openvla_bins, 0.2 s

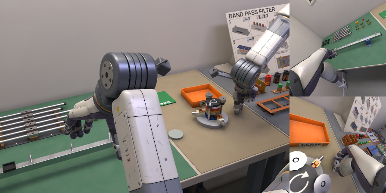R 337 44 1207, 0 87 50, 39 -46 80, 16, tips 16 30 125, 24 61 126, 6 61 125, -10 43 56, -22 42 51. L -89 93 684, 1 86 50, 72 35 -61, 96, tips 15 12 123, 21 -106 124, 4 -106 125, -13 -107 122, -28 -104 102. Base. Camera 665, -1 -86 -50

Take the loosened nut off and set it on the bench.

128 129 129 128 128 128 2 128 128 128 128 128 128 128 128 128 128 128 128 128 128 128 128 128 128 128 128 128 255 128 128 128 128 128 128 128 128 128 128 128 128 128 128 128 128 128 128
